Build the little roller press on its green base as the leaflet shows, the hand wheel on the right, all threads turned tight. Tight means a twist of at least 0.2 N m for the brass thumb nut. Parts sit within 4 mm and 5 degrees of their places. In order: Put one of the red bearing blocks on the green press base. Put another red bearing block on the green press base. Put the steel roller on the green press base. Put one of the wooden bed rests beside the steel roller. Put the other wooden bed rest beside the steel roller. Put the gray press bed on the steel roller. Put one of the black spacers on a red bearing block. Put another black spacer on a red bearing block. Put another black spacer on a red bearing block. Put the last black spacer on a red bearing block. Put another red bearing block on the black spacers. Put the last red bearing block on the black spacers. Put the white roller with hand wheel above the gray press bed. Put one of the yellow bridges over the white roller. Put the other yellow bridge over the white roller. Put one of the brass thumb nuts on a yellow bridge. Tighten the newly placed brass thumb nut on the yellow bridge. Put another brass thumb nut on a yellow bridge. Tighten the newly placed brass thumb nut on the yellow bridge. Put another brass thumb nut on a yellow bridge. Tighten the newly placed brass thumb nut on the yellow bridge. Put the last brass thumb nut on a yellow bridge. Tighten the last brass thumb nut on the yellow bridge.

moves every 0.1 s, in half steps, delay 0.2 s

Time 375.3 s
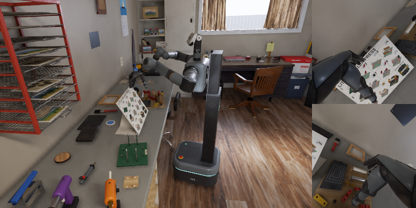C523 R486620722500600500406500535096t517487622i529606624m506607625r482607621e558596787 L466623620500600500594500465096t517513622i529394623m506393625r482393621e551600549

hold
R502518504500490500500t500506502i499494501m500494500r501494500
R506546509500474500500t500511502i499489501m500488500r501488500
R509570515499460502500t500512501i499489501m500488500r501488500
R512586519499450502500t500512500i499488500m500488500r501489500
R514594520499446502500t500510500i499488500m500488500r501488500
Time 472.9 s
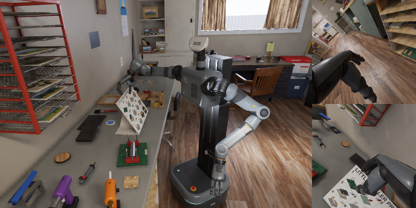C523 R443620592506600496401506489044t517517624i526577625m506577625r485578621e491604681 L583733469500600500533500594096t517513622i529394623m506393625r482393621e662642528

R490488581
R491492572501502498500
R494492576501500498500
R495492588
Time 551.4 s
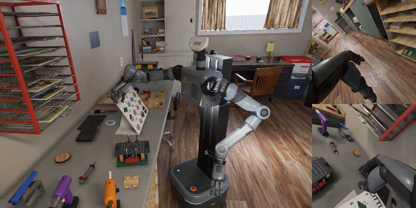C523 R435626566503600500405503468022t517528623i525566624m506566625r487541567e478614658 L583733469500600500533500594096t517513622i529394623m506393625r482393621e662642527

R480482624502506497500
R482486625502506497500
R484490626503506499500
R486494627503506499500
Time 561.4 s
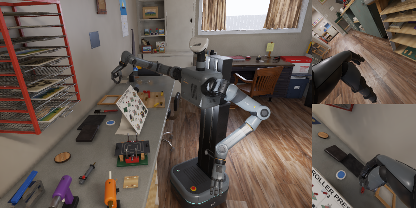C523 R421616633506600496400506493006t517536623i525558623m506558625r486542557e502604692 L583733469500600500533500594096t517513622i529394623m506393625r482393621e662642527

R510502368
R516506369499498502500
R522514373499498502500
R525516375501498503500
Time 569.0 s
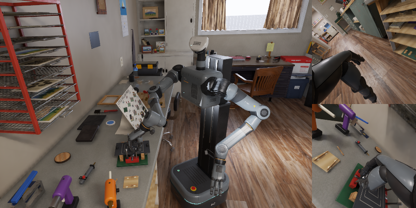C523 R466678492500600499400500493007t517535623i525560624m506557624r486542557e498626585 L583733469500600500533500594096t517513622i529394623m506393625r482393621e662642527

R500502500
R500502500
hold
hold
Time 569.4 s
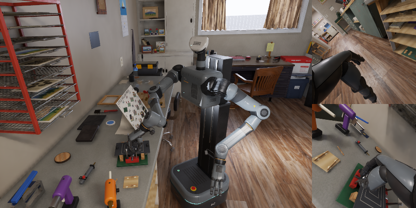C523 R466678492500600499400500493007t517535623i525560624m506557624r486542557e498626585 L583733469500600500533500594096t517513622i529394623m506393625r482393621e662642527

R500520500
R502538501e504504498
R500540500e502496497
R500534500e501494494
R502528501e501496498
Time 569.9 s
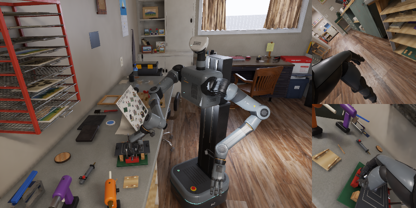C523 R466685491500600500400500493007t517535623i525560624m506557624r486542557e499627584 L583733469500600500533500594096t517513622i529394623m506393625r482393621e662642527

R499522502e500498496
hold
R500502500
R500500500
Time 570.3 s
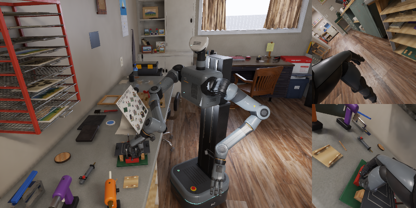C523 R466689492500600500400500493007t517535623i525560624m506557624r486542557e499626584 L583733469500600500533500594096t517513622i529394623m506393625r482393621e662642527

hold
hold
Re504510500
Re511520502
Rt500509498i500496499m500493497
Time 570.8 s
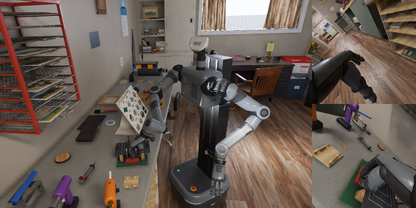C523 R466690491500600499400500493007t517535623i525560624m506557624r486542557e499627584 L583733469500600500533500594096t517513622i529394623m506393625r482393621e662642527

Rt500503499i500499500m500497499
R500500500502502501500t500499500i500501500m500501500
Ri500501500m500501500
R500500500500498500500t500499500i500502500m500502500
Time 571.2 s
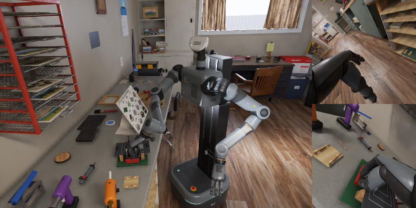C523 R466690492500600500400500494010t517533623i525561624m506558625r486542557e501628584 L583733469500600500533500594096t517513622i529394623m506393625r482393621e662642527

Rt500498500i500502500m500503500e491494504
Rt500496500i500504500m500504500
Rm500504500
R500494500t500499500i500501500m500504500
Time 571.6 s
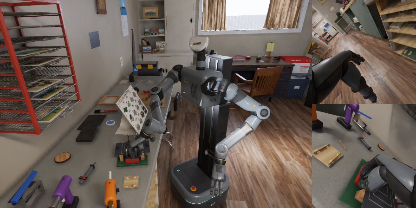C523 R466690492500600500400500493016t517530623i525564624m506561624r486542557e500628584 L583733469500600500533500594096t517513622i529394623m506393625r482393621e662642527

R500468500i500498500
R499436502t500500499i500499500m500503500r500499502
R499408506t500499500r500499505
R495392516t500498500i500502500r500498506
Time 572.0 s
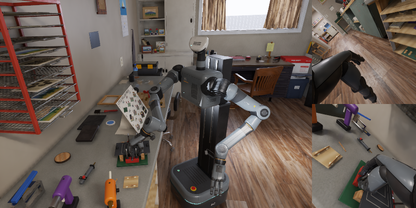C523 R466680492500600500400500493018t517530623i525564624m506565624r487542558e498625585 L583733469500600500533500594096t517513622i529394623m506393625r482393621e662642527

R487394541r500499506
R477402568501500503500r500499505
R469414589
R466424599502502504500r500500502
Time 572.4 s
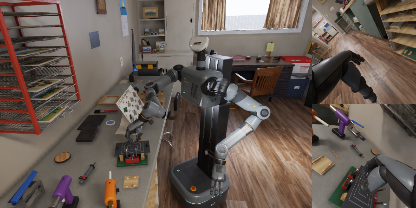C523 R464659500499600499400499492021t517528623i525565624m506566624r487540564e488619594 L583733469500600500533500594096t517513622i529394623m506393625r482393621e662642527

R467432604504502505500
R469436605504500505500r500500501e462484589
R468438607504500505500e468480591
R467442611504500505500e476484593
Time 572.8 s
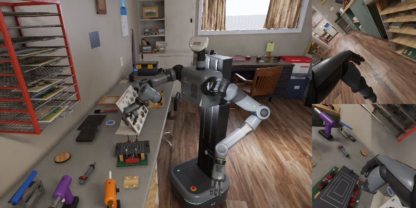C523 R457643522494600500400494493021t517528623i525566624m506566624r487540566e478617613 L583733469500600500533500594096t517513622i529394623m506393625r482393621e662642527

R469446612503500507500e484486596
R469448612505502508500e491486595
R471448613505502508500e498482599
R472450614503500507500e506480605
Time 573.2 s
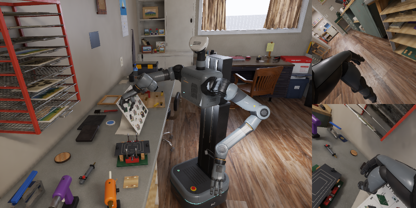C523 R450631547489599502401489493021t517528623i525566624m506566624r487540567e474614635 L583733469500600500533500594096t517513622i529394623m506393625r482393621e662642527

R473452617503500507500e516478608
R475454618504502505500
R476454619504502505500
R479456619503500507500
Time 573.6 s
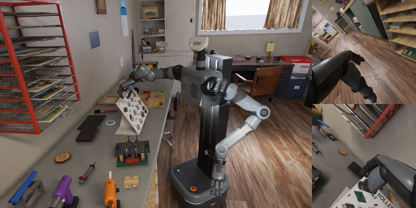C523 R445620572483599503402484493021t517528623i525566624m506566624r487540567e478609658 L583733469500600500533500594096t517513622i529394623m506393625r482393621e662642527

R481460620503500507500
R483460621501504505500e579450609
R488464615500516504500
R493468608497526505500
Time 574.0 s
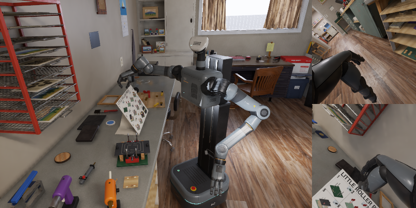C523 R441610599478598505403479494021t517528623i525566624m506566624r487540567e492601683 L583733469500600500533500594096t517513622i529394623m506393625r482393621e662642527

R494474595494528506500e571466553
R497478582495526504500e536520529
R499484579495526504500
R497484590495528504500
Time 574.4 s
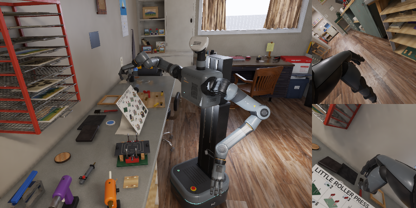C523 R440604622475597506404475515021t517528623i525566624m506566624r487540567e507596695 L583733469500600500533500594096t517513622i529394623m506393625r482393621e662642527

R502482609493534503500e526564518
R510482626492540505500e532562517
R516486631492542505500e532564513
R520492629492540502500e533564511
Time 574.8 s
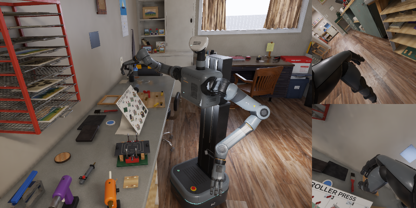C523 R441600642473596506411473536021t517528623i525566624m506566624r487540567e512610699 L583733469500600500533500594096t517513622i529394623m506393625r482393621e662642527

R522498628490540501500e546544516
R530506628490542501500e564522525
R537510628491542499500e576512530
R542516627491540499500e578510526
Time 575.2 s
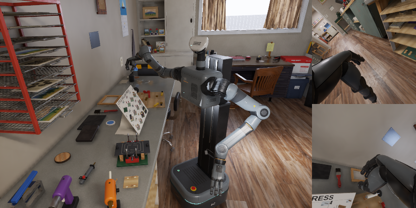C523 R446599670473596506426475563021t517528623i525566624m506566624r487540567e523620703 L583733469500600500533500594096t517513622i529394623m506393625r482393621e662642527

R545524621489540498500e588504525
R549530619489540498500e599492523
R552534618490542496500e597488517
R557538614490542496500e579506506
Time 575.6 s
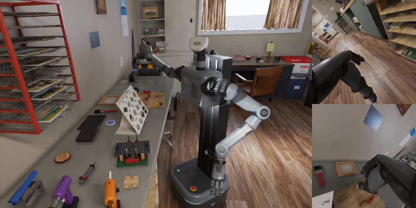C523 R457603696475597506447481583021t517528623i525566624m506566624r487540567e542621708 L583733469500600500533500594096t517513622i529394623m506393625r482393621e662642527

R557542610490540496500e560524497
R557548605491538495500e554528493
R559552604493540493500e547524491
R560554602493540493500e541520490
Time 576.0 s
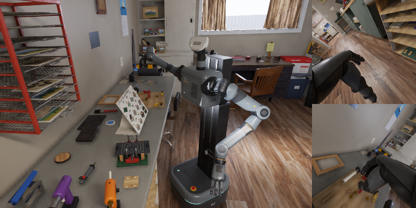C523 R469612720479598505474489596021t517528623i525566624m506566624r487540567e557624708 L583733469500600500533500594096t517513622i529394623m506393625r482393621e662642527

R560558598493540493500e538514491
R559562595493538493500e536512491
R559566592493538493500e529510492
R557568591493540493500e521510492
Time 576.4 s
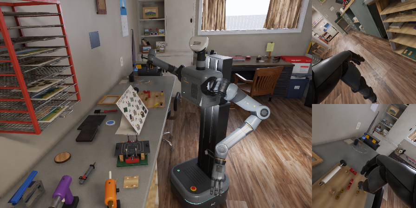C523 R483625742486599504503496600021t517528623i525566624m506566624r487540567e566628706 L583733469500600500533500594096t517513622i529394623m506393625r482393621e662642527

R558572589495540492500
R557574587497538493500
R554578584497538493500
R551582581497540493500
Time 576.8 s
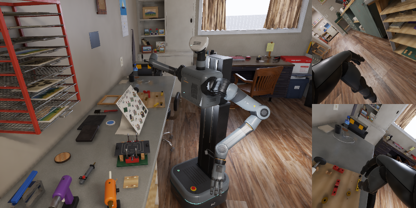C523 R496640762492600502532501595021t517528623i525566624m506566624r487540567e569630704 L583733469500600500533500594096t517513622i529394623m506393625r482393621e662642527

R550586580497540493500
R546592575499538495500
R543596568499538495500
R535596559500532496500
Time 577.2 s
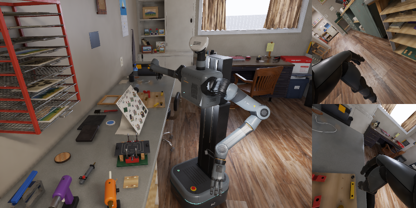C523 R508659779497600500559502581021t517528623i525566624m506566624r487540567e565633704 L583733469500600500533500594096t517513622i529394623m506393625r482393621e662642527

R524590545502520497500
R516578528502508497500
R509566515501502498500e488510497
R502546508
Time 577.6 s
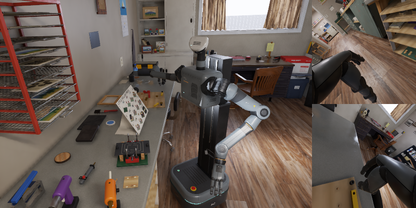C523 R515681790500600500572500569021t517528623i525566624m506566624r487540567e558636703 L583733469500600500533500594096t517513622i529394623m506393625r482393621e662642527

R500520504
R498504499
hold
hold
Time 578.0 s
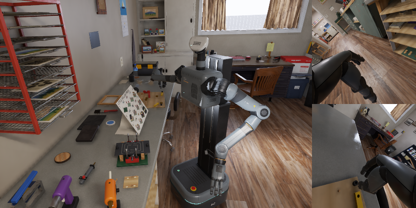C523 R515685790500600500572500569021t517528623i525566624m506566624r487540567e557637703 L583733469500600500533500594096t517513622i529394623m506393625r482393621e662642527

hold
R501520503499500502500t500496500i500504500m500503500
R501542503
R502548501499500502500m500503500
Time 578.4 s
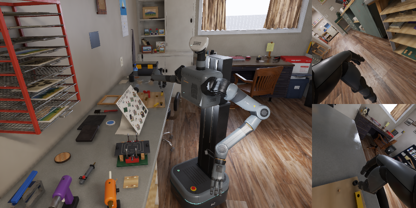C523 R515687791499600500572500569023t517527623i525566624m506567624r487540567e557637703 L583733469500600500533500594096t517513622i529394623m506393625r482393621e662642527

R502540501
R500534500
R500526500
R498514499
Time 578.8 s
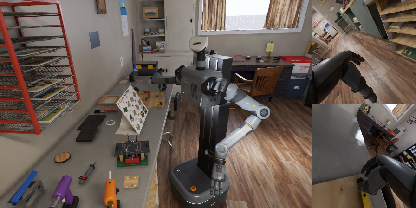C523 R516696791499600500572501569029t517524623i526569624m506570624r487540567e555640701 L583733469500600500533500594096t517513622i529394623m506393625r482393621e662642527

hold
R500500500
hold
Rt500502500i500499500m500498500
R500500500500502500500t500504500i500497500m500496500
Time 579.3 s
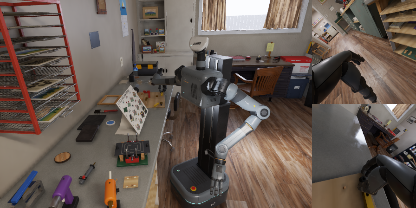C523 R515698791499600500572501569029t517524623i526569624m506570624r487540567e554641701 L583733469500600500533500594096t517513622i529394623m506393625r482393621e662642527

hold
Rt500503500i500497500m500496500
Rt500503500i500497500m500496500
Ri500497500m500496500
Rt500503500i500497500m500495500
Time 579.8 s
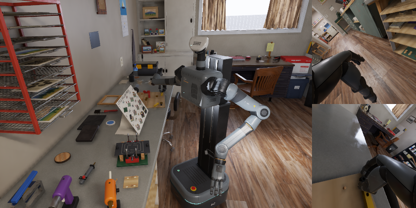C523 R515698791499600500573501569021t517528623i525566624m506565624r487540567e554641701 L583733469500600500533500594096t517513622i529394623m506393625r482393621e662642527

Rt500503500i500497500m500495500
Rt500503500i500497500m500495500
Rt500504500i500497500m500495500
Rt500499500i500497500m500501500
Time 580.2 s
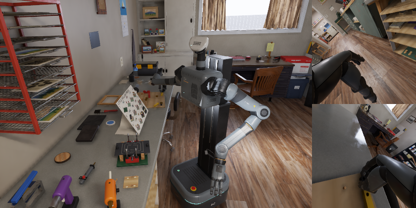C523 R515698791499600500573501569014t517530623i525562624m506559625r487540567e554641701 L583733469500600500533500594096t517513622i529394623m506393625r482393621e662642527

Ri500497500m500502500
R500500500i500496500
R500492500t500506499i500499500m500496499r500500499
R500482500t501510498i500498499m500494498r500500497
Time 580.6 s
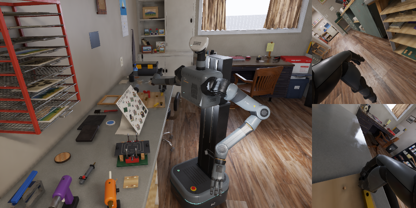C523 R516698791499600500573501569013t517530623i525560624m506559625r487540567e554640701 L583733469500600500533500594096t517513622i529394623m506393625r482393621e662642527

R500472500t501508498i500500499
R500466500t500507498i500497498r500500497
R500460500t500508498i500495498m500495498r500500497
R500460500t500509498r500500497
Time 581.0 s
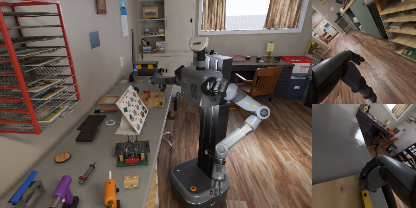C523 R516693791499600500573501569009t517533623i525560624m506557624r487540564e555639702 L583733469500600500533500594096t517513622i529394623m506393625r482393621e662642527

R500474500r500500497
Rr500500497
R500498500m500495498
Rt501510497r500501498
